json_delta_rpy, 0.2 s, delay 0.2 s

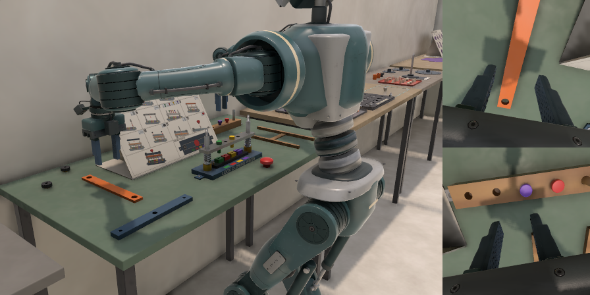R 567 -259 112, 0 0 -100, 10 -100 0, 35. L 467 370 98, -1 0 -100, 0 -100 0, 50. Base. Camera -470 994 502, 60 -73 -33, -77 -64 0

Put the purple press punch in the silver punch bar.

{"right": {"position": {"x": 3.8, "y": -2.8, "z": -4.9}, "rotation": {"roll": -0.1, "pitch": -0.1, "yaw": -0.8}}}
